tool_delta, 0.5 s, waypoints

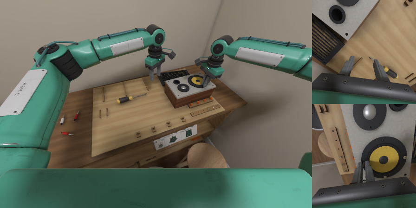R 286 400 482, 0 100 0, -36 0 93, 8. L -4 371 517, 0 100 0, -62 0 -78, 52. Base. Head 0 50. Camera 538, 0 77 63, 100 0 0

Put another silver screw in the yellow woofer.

R501500505500500500492 L500500500 B500500500
